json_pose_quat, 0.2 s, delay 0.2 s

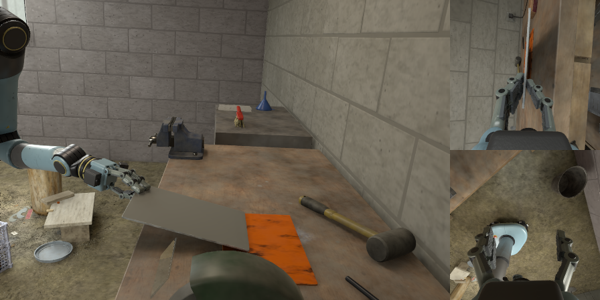R 513 -241 0, -2 0 -100, 0 -100 0, 104. L 473 264 69, 98 7 -16, -15 -12 -98, 4. Camera 1018 -345 433, -45 84 -30, 87 49 5
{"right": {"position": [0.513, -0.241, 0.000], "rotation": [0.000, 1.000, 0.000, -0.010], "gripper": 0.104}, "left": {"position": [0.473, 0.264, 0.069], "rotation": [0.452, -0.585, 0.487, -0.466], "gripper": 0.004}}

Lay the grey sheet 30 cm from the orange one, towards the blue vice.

{"left": {"position": [0.476, 0.274, 0.128], "rotation": [0.466, -0.577, 0.458, -0.491], "gripper": 0.000}}
